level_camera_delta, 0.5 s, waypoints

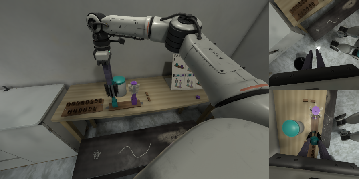R -138 291 428, 0 100 0, 9 0 -100, 36. L -434 257 62, 3 100 10, 95 0 -32, 15. Base. Head -35 40. Camera 525, 0 64 77, 100 0 0

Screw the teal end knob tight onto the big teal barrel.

R500499500500477500500 B500500500
